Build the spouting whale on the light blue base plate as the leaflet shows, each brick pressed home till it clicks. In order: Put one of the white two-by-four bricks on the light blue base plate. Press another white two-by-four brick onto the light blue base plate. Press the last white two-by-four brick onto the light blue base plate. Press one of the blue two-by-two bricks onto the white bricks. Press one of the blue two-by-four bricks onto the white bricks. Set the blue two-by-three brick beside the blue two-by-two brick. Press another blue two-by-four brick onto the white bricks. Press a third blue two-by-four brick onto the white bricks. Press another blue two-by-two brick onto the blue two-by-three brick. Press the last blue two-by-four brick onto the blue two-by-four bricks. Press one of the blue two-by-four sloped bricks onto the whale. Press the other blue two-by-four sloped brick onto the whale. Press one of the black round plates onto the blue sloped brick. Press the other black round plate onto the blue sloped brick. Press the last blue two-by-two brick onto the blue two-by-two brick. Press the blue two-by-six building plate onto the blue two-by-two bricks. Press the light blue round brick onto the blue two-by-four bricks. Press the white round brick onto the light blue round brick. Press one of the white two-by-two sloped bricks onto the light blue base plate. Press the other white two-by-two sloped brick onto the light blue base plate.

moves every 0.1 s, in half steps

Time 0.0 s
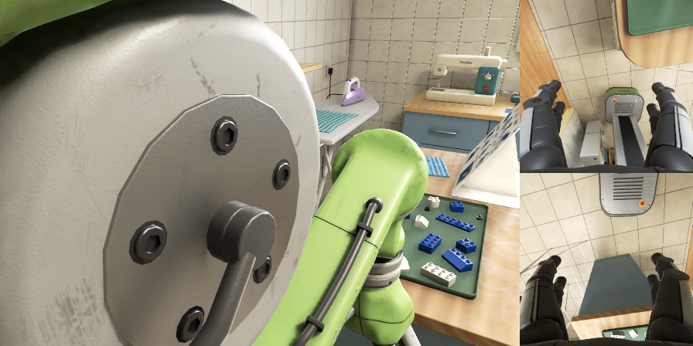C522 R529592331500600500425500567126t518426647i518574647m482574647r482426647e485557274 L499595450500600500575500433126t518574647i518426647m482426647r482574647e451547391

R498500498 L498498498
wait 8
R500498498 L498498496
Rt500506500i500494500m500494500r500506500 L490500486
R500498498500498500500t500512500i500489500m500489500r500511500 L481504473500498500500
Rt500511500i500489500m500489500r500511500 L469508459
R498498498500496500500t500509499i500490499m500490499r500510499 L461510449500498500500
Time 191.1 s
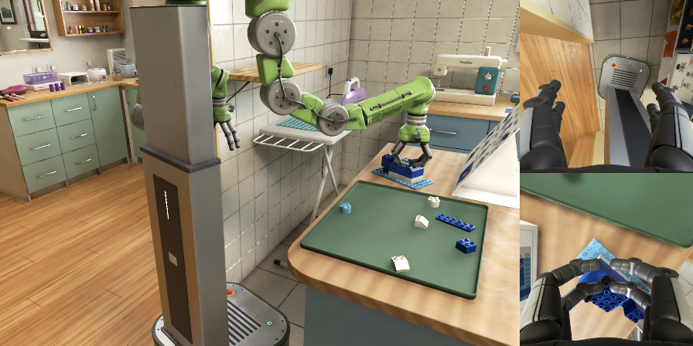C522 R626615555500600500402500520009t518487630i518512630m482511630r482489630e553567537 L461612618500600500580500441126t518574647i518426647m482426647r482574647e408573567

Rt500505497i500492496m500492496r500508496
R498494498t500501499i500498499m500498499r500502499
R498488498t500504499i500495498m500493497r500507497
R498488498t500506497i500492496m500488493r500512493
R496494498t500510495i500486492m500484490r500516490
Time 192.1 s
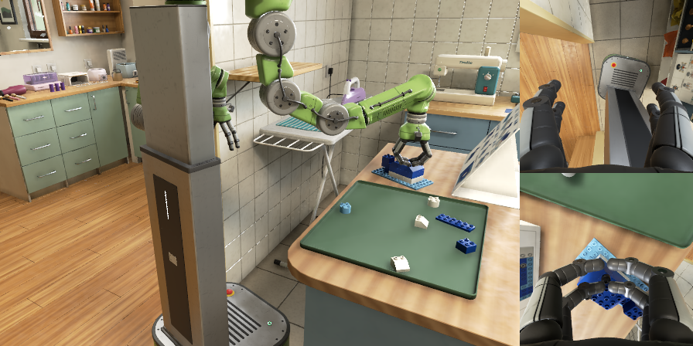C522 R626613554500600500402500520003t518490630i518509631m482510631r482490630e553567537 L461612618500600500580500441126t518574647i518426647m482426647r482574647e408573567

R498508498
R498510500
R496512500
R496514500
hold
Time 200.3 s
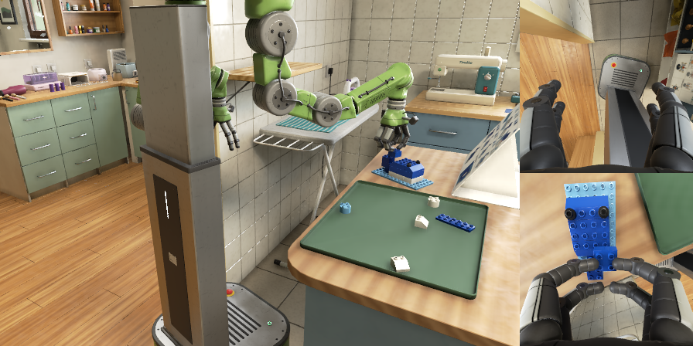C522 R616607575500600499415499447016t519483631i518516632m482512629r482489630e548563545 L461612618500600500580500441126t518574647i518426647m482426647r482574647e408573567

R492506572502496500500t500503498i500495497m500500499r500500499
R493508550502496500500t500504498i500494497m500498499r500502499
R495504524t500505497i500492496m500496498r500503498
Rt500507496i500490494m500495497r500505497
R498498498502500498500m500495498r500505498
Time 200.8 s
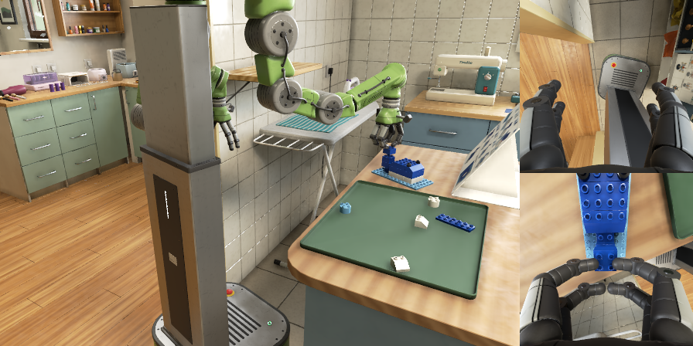C522 R615608587500600499417499444016t519483631i518516631m482508627r482492627e550562550 L461612618500600500580500441126t518574647i518426647m482426647r482574647e408573567

Ri500490495m500498499r500503499
Rr500501500
Rt500505497i500492496m500501501r500499501
Ri500493496m500502501r500498501
R498498498t500503498i500494497m500503502r500497502
Ri500496498m500504502r500496502
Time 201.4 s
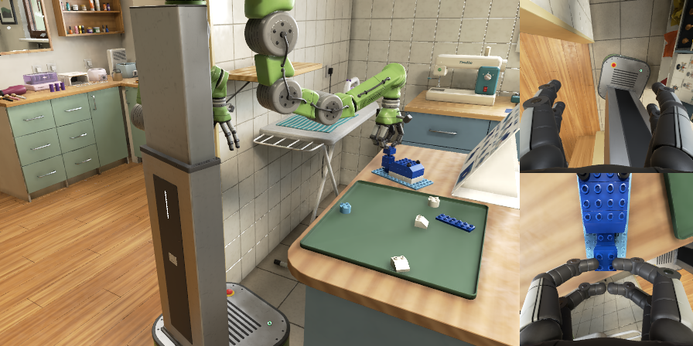C522 R615608587500600500417500444016t519483631i518516631m482509628r482491628e550563550 L461612618500600500580500441126t518574647i518426647m482426647r482574647e408573567

hold
R498498498t500502499
Rt500503498i500495497m500500499r500500499
Rt500505497i500493496m500497498r500503498
R498502500t500506497i501491496m500496498r500504498
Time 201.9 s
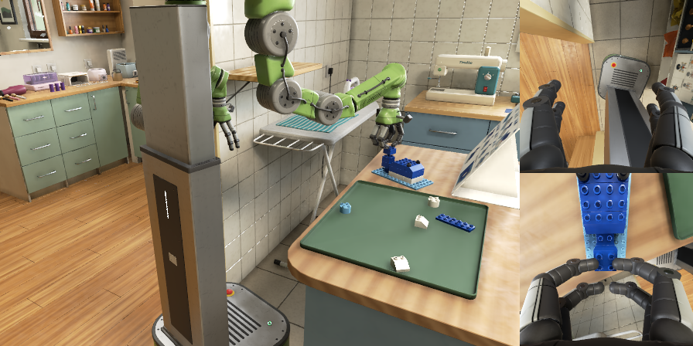C522 R615608587500600500417500444016t519483631i518516631m482511628r482489629e549563550 L461612618500600500580500441126t518574647i518426647m482426647r482574647e408573567

R498506500500498500500t500508496i501489494m500494497r500506497
R498508500500496500500i501488494
R498508498t499507496i501489494m500498499r500502499
R498506500t499506497i501491496m500500501r500500501
Rt500505497i501492496m500502501r500498501
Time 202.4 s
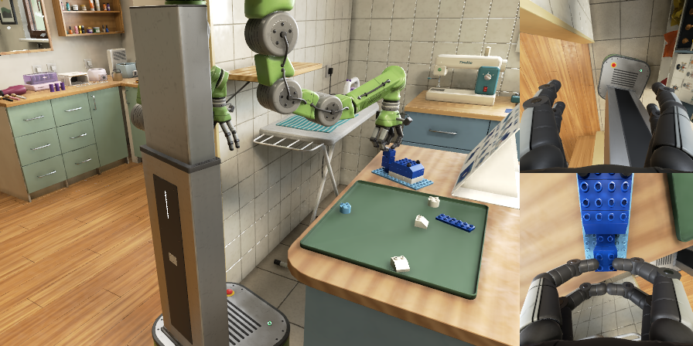C522 R615610587500600500418500443016t518483631i518516631m482507627r482493627e549564550 L461612618500600500580500441126t518574647i518426647m482426647r482574647e408573567

R496500500t500504498i501494497m500503502r500497502
R496500498t500503499i501495498m500504502r500496502
R498500496i501496498
R500500496t500502499i501496498
R500500498t500503498i501495498r500499500
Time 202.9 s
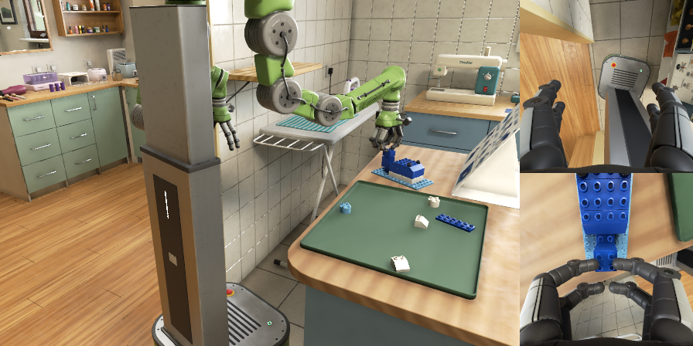C522 R615610587500600500418500443016t518483631i518516631m482511629r482489629e549564550 L461612618500600500580500441126t518574647i518426647m482426647r482574647e408573567

R500502502i501494497m500499499r500501499
Rt500505497i501492496m500497498r500503498
R496502500t500506497i501491496m500496498r500504498
R496506498t500507496i501489494m500495497r500505497
R498516498m500497498
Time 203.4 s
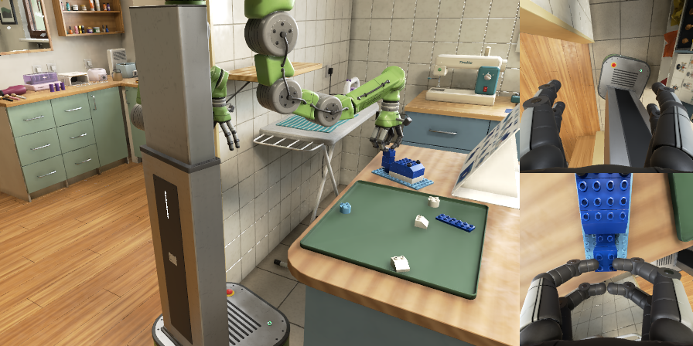C522 R615611587500600500418500443017t518483631i518516631m482508627r482493627e549564550 L461612618500600500580500441126t518574647i518426647m482426647r482574647e408573567

R498526496t500507497i501489495m500498499r500501499
R498532496t500506497i500490496m500499500
R498534496t500507498i500488496m500498500r500502500
R498534496t500509497i500485495m500496498r500504498
R498524496t500505499i500492498m500498499r500502499
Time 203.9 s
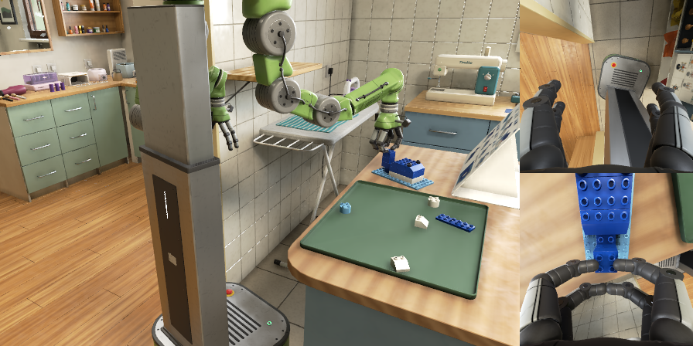C522 R615612587502600499418502443017t518483629i518517628m482507627r482494627e549565550 L460612618500600500580500441126t518574647i518426647m482426647r482574647e408573567

R498504498t500500501i500499501m500501500r500499500
R498496498t500499500i500501501r500498500
R498496498t500498500i500502500m500502500r500498500
R498496498t500497500i500503500m500503500r500497500
Rt500497500i500504500m500504500r500497500
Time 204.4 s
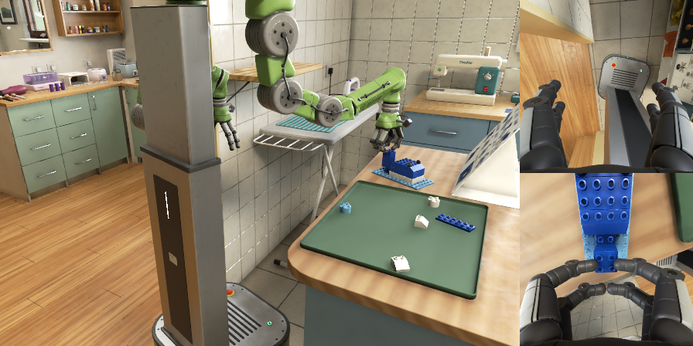C522 R615612587500600499418500443020t518482629i518517629m482508627r482492627e549564550 L461612618500600500580500441126t518574647i518426647m482426647r482574647e408573567

Rt500492501i500509501m500513502r500487502
Rt500488501i500513502m500518503r500482503
Rt500492501i500510501m500516503r500484503
Ri500504501r500490502
R500496498t500498501i500496500m500497501r500503501
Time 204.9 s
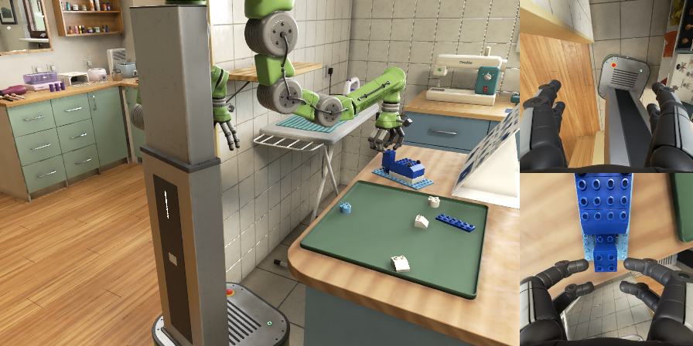C522 R615612587500600500418500443044t518470630i518530631m482527630r482473630e549564550 L461612618500600500580500441126t518574647i518426647m482426647r482574647e408573567

R504488492t500504500m500495500r500505500
R512482484500498500500t500508500i500495500m500495500r500505500
R527484465t500506500i500497500
R537488443t500502498i500489496m500491496r500509496
R542492421500498500500t500499500i500498500m500499500r500501500
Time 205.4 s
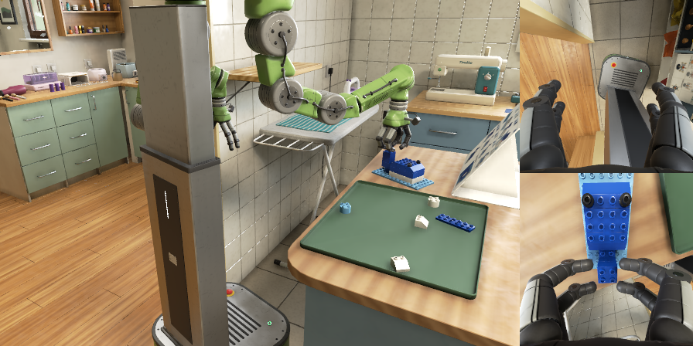C522 R621608580500600500418500442030t518476630i518522630m482520630r482479630e553562548 L461612618500600500580500441126t518574647i518426647m482426647r482574647e408573567

R540494407t500501499i500496499m500497499r500503499
R537496399t500509497i500488495m500489495r500511495
R531500399500498498500t500502501i500502501m500503501r500497501
R527502399
R525504397498498500500
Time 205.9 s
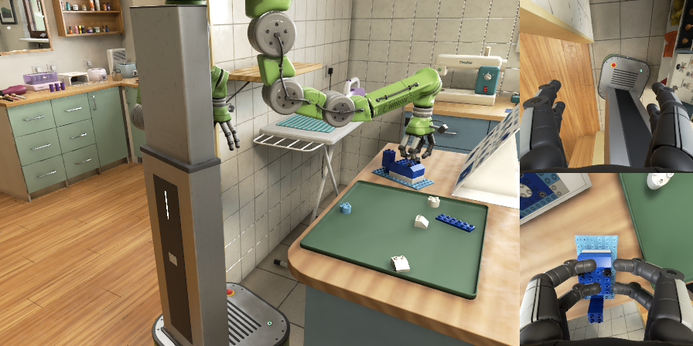C522 R631608552500600500419500441024t518479630i518519630m482518629r482482629e557561537 L461612618500600500580500441126t518574647i518426647m482426647r482574647e408573567

R523506399
R521508396
R517510396500498498500
R515510396
R513510396498498500500
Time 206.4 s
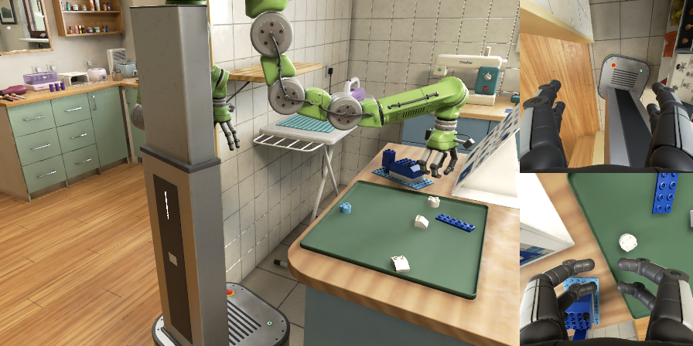C522 R637611527500600501420500439028t518478631i518522631m482522630r482478630e561560526 L461612618500600500580500441126t518574647i518426647m482426647r482574647e409573567

R509514396498498500500
R505516398
R501518400500498498500
R494522404
R488524414498498500500
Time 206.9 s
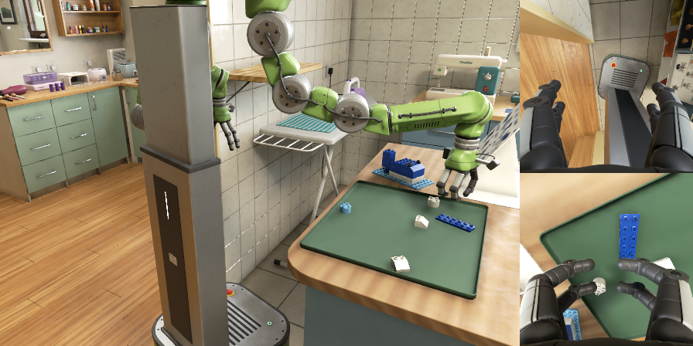C522 R638617496500600501422500438028t518478631i518522631m482522630r482478630e564558514 L461612618500600500580500441126t518574647i518426647m482426647r482574647e409573567

R484522436
R483516458
R489508480
hold
hold
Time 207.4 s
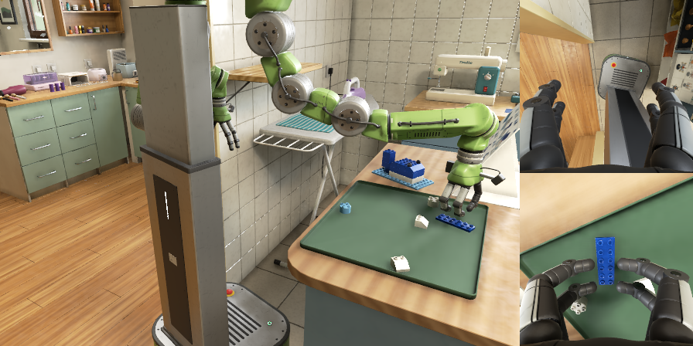C522 R636621485499600500422500437028t518478631i518522631m482522630r482478630e563559509 L461612618500600500580500441126t518574647i518426647m482426647r482574647e409573567

hold
R498498500
R498506500
R498520502
R498528502
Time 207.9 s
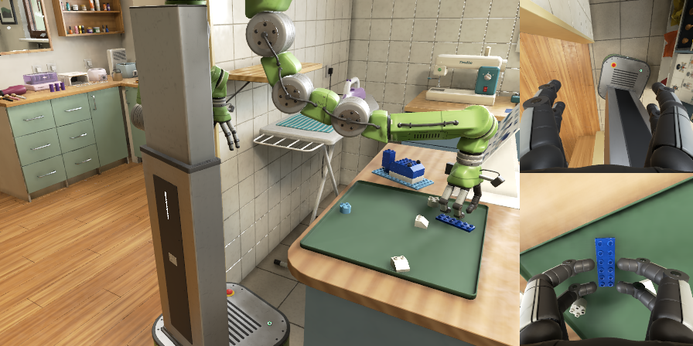C522 R636622485499600500422499437028t518478631i518522631m482522630r482478630e563560509 L461612618500600500580500441126t518574647i518426647m482426647r482574647e409573567

R498526502
R498522502
R498516502
R498510500500498498500
R498506500
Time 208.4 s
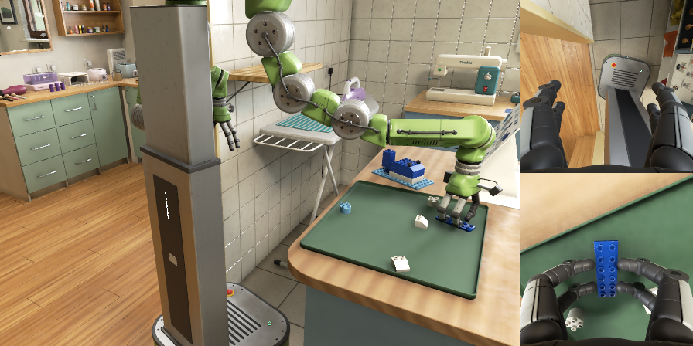C522 R636629485500600500422500437028t518478631i518522631m482522630r482478630e563561509 L461612618500600500580500441126t518574647i518426647m482426647r482574647e409573567

R496504500t500506500i500494500m500495500r500505500
R498502500i500489500m500490500r500510500
Ri500495500m500493501r500507501
Rt500498500i500501500m500495500r500505500
Rt500500498i500496498m500497498r500503498
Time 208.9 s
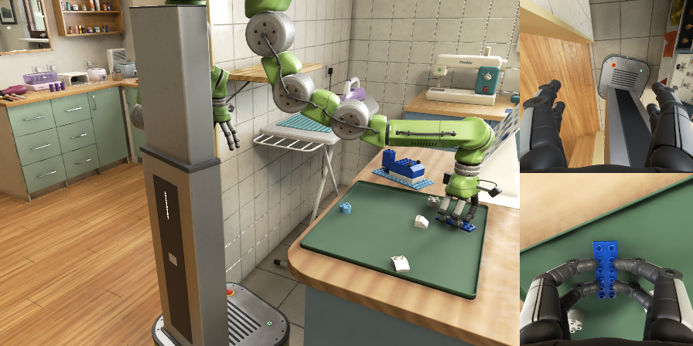C522 R636629485500600500422500437020t518481631i518518631m482516631r482483632e562562509 L461612618500600500580500441126t518574647i518426647m482426647r482574647e409573567

Rt500504497i500490495m500492495r500509495
Rt500508495i500485492m500486491r500514491
Rt500509496i500484492r500515491
R498492502
R498474502
R496460514500510500500m500486492
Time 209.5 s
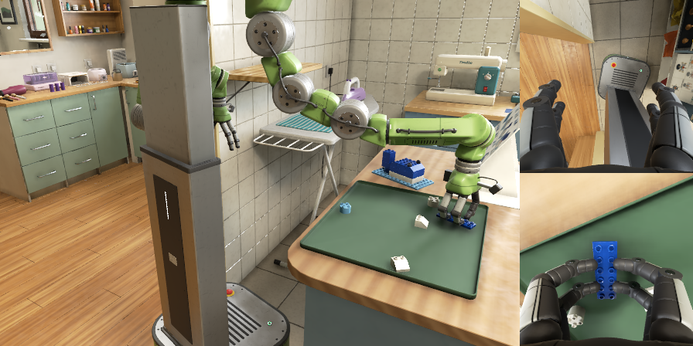C522 R636626486500600500422500438019t518482631i518517631m482516631r482483631e562561510 L461612618500600500580500441126t518574647i518426647m482426647r482574647e409573567

R489456540500528500500
R484456566500540500500
R482458584500546500500
R482462594500546502500
R481468598502544502500
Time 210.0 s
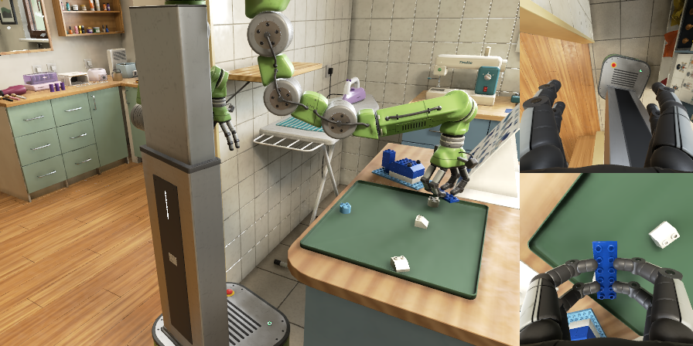C522 R632615506501600499404500472019t518482631i518517631m482516631r482483631e557564518 L461612618500600500580500441126t518574647i518426647m482426647r482574647e409573567

R481472600502544502500
R479474600500544502500
R479476600500544500500
R479478600502546500500
R479480600502546502500
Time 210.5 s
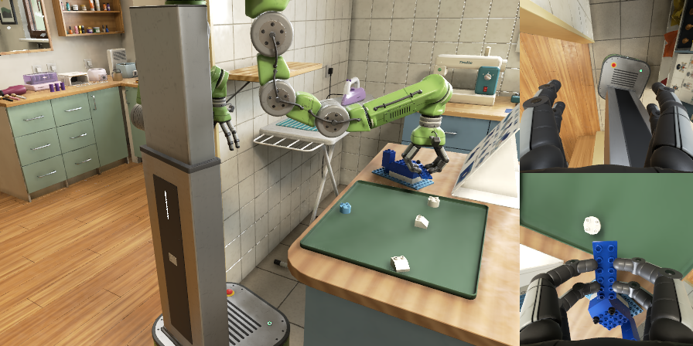C522 R627609533500600500401500514019t518482631i518517631m482516631r482483631e552566528 L461612618500600500580500441126t518574647i518426647m482426647r482574647e408573567

R479480600500544500500
R479484600500542500500
R479486602502544500500
R479488600502544500500
R479490600502544502500
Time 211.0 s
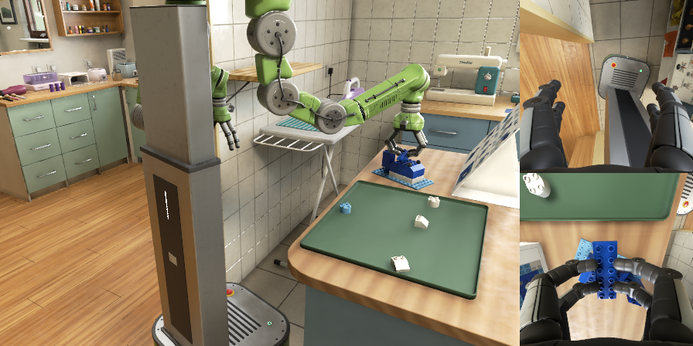C522 R622605561500600499415501553019t518482631i518517631m482516631r482483631e551566539 L461612618500600500580500441126t518574647i518426647m482426647r482574647e408573567

R481494598502544500500e505492538
R482498592502544500500e503494538
R482504578502542500500e501500532
R487506558500536500500
R491506534500524500500
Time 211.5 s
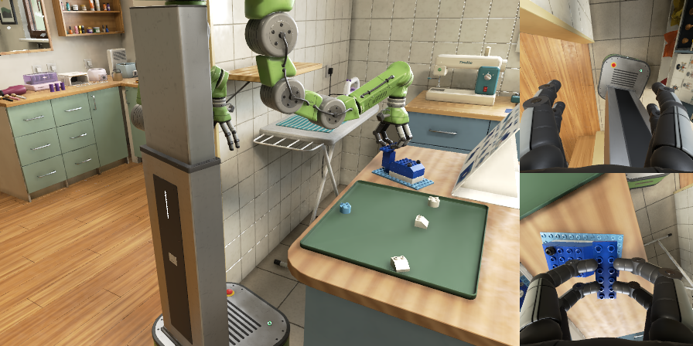C522 R618606581500600499439501579019t518482631i518517631m482516631r482483631e552565549 L461612618500600500580500441126t518574647i518426647m482426647r482574647e408574567

R496502512502512500500
hold
hold
R498498498
R498500500t500509494i500484491m500486493r500515492
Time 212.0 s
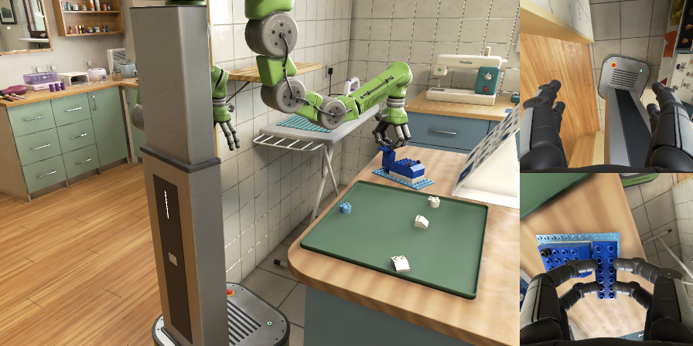C522 R617607583500600500443500582019t518482631i518517631m482516631r482483631e552566549 L461612618500600500580500441126t518574647i518426647m482426647r482574647e408573567

R498506500
R498510498
R498508498
R498504500
R496502502
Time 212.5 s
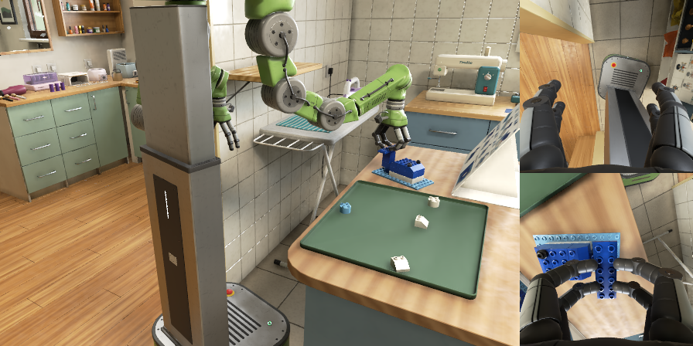C522 R617609583500600500443500582019t518482630i518517631m482516631r482483631e552567549 L461612618500600500580500441126t518574647i518426647m482426647r482574647e408574567

R496502500
R496502498
R498502496
R500502496
hold
R500502500
hold
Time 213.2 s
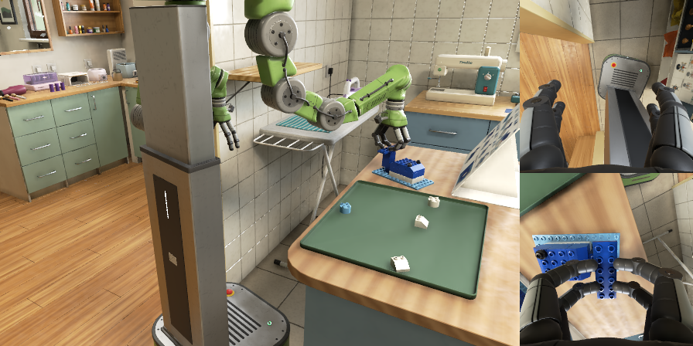C522 R617609583500600500443500582019t518482630i518517631m482516631r482483631e552567549 L461612618500600500580500441126t518574647i518426647m482426647r482574647e409574567

R496502498
R496508498
R498518496
R500526496
R500532494
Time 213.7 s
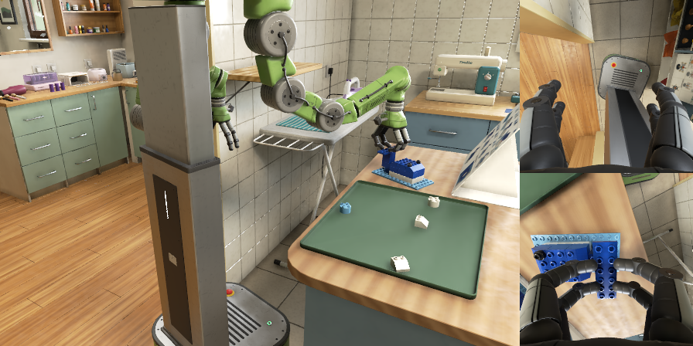C522 R617610583501600500443500582020t518482629i518517630m482516631r482483631e552568549 L460612618500600500580500441126t518574647i518426647m482426647r482574647e409573567

R498538494t500508497i500484493m500486492r500515492
R498538494
R498528496t500504499i500492498m500492497r500508497
R498506498t500501500i500499501m500500501r500501501
R498498498t500499500i500501500m500501501r500500501
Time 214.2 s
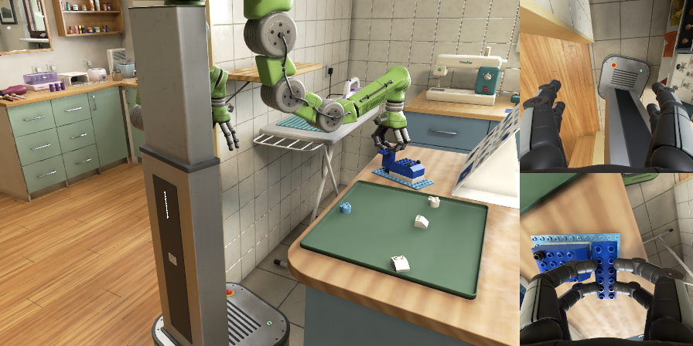C522 R617610583500600500443500582020t518481629i518517630m482516630r482483630e552568549 L461612618500600500580500441126t518574647i518426647m482426647r482574647e409574567

R500496498t500498500i500502500m500502501r500499501
Rt500497500i500503500m500503500r500497500
Rt500497500i500503500m500504500r500496500
R496498500t500495500i500506500m500508500r500492500
Rt500496501
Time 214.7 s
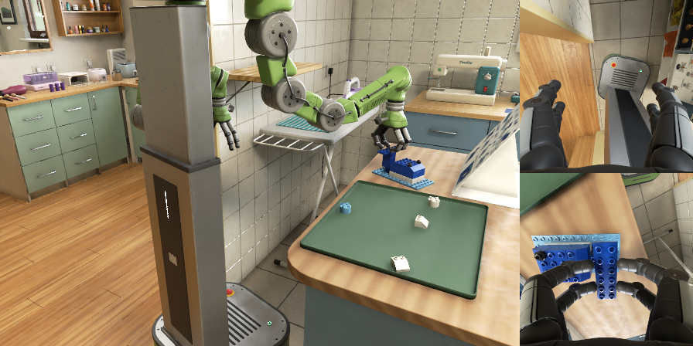C522 R617610583500600500443500582030t518476629i518522630m482522631r482477630e552568549 L461612618500600500580500441126t518574647i518426647m482426647r482574647e408574567

Ri500504501
hold
R500492496500502498500t501504500i500499500m500498499r500502499
R502478492t501508499i500494498m500493498r500507498
R511474476500506500500t500501500i500499500m500499500r500501500
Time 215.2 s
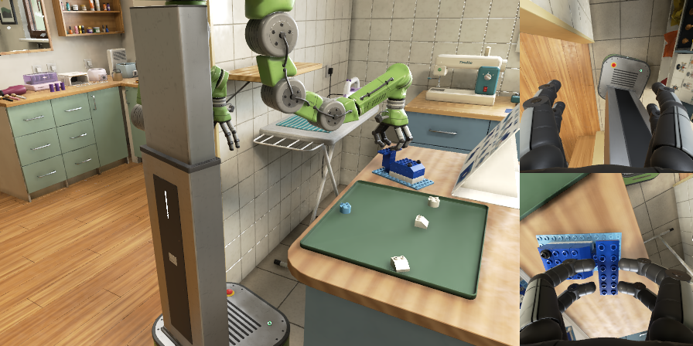C522 R618608582500600500444500583028t519479630i518523630m482523630r482477630e552567549 L461612618500600500580500441126t518574647i518426647m482426647r482574647e408574567

R521482455500510502500t500502499i500495498m500495498r500505498
R530488431500512500500t500498501i500500501m500501501r500500501
R526490413500510500500t500501499i500496499m500496499r500504499
R517490400500510500500t500499501i500502502m500502502r500498502
R503490398500512500500i500502501m500502501e487492456 Le500502500
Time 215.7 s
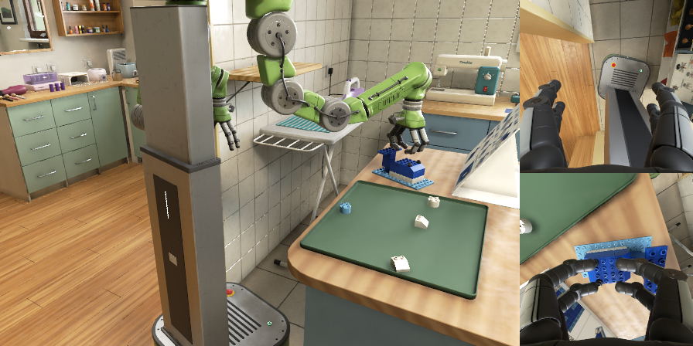C522 R625604560500600500453499588026t518479630i518520630m482520630r482479630e554565541 L461612618500600500580500441126t518574647i518426647m482426647r482574647e409574567

R489492400500512500500r500498501e475490457 Le500504500
R477494401498512500500
R468498405498512500500
R460500407498512500500
R452502411498512500500
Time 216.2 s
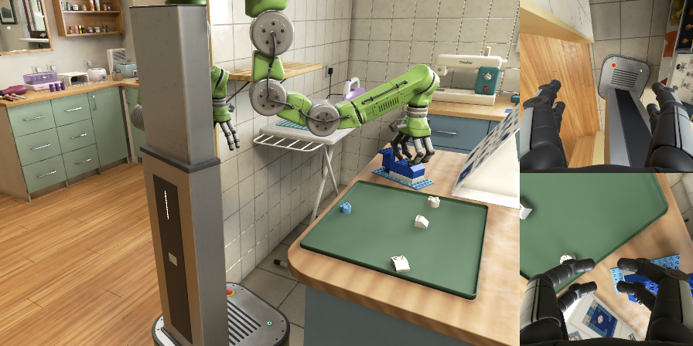C522 R617604533500600500464500593028t519478631i518522631m482522631r482478631e545565530 L461612618500600500580500441126t518574647i518426647m482426647r482574647e409574567

R444504415498512500500
R436508420498510500500
R430510426500510502500
R424512432500512502500
R420516440498512502500
